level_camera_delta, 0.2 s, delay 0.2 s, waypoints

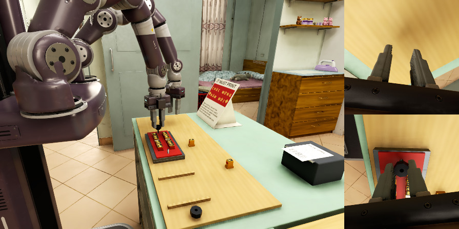R -59 300 755, 0 100 -1, 89 0 46, 24. L 9 301 936, -1 100 0, -83 -1 56, 33. Base. Camera 375, 0 32 95, 100 0 0

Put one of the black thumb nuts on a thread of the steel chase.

R499506500500500500477 L500500500500500500500 B500500499
